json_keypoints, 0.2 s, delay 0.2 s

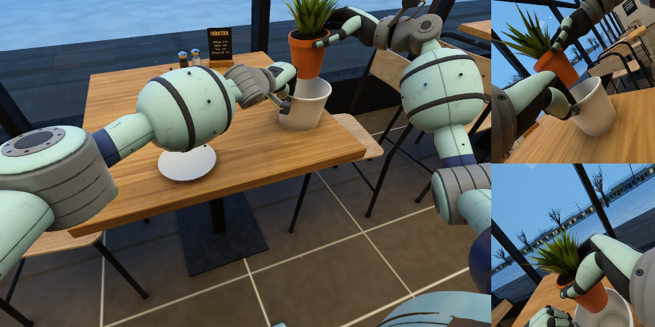R 674 -404 244, 37 87 -33, 93 -31 21, 81, tips 14 3 125, 20 100 126, 5 97 125, -13 104 121. L 638 -335 108, 33 -43 -84, -51 67 -54, 0, tips 16 -39 124, 17 -54 126, 6 -45 62, -11 -43 55. Camera 124 -28 442, 67 -25 -70, -34 -94 0
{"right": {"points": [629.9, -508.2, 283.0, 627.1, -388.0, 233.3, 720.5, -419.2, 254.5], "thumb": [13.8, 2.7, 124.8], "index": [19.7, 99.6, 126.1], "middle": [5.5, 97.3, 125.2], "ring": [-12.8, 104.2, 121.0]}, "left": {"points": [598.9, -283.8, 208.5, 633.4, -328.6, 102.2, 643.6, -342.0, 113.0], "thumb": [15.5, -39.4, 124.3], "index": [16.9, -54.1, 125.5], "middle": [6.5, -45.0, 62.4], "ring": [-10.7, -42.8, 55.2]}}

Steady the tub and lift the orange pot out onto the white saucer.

{"right": {"points": [628.7, -508.0, 283.6, 632.9, -390.0, 235.6, 712.4, -416.7, 253.8], "thumb": [15.0, 22.9, 124.6], "index": [21.5, 93.6, 127.3], "middle": [4.3, 94.3, 125.3], "ring": [-11.1, 95.9, 122.8]}, "left": {"points": [598.4, -283.6, 209.0, 632.9, -328.3, 102.7, 643.4, -342.1, 113.8], "thumb": [15.5, -38.4, 124.3], "index": [16.9, -55.1, 125.5], "middle": [6.4, -45.1, 62.5], "ring": [-10.7, -42.9, 55.2]}}
